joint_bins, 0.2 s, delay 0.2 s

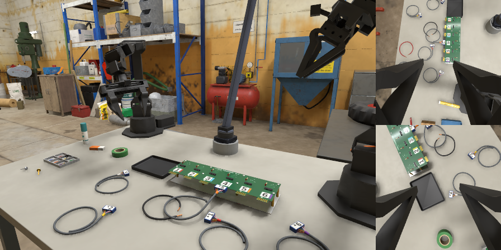R joints 44 4 96 21 58 139, 341 -108 196, 6 49 -87, 98 -21 -5, 66. L joints 1 -32 105 30 94 107, 274 362 330, 17 -51 -85, -98 -19 -8, 46. Camera 727 508 357, -69 -67 -27, -70 72 -3

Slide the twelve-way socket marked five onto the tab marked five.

112 103 147 133 139 113 255 161 135 137 108 110 113 170
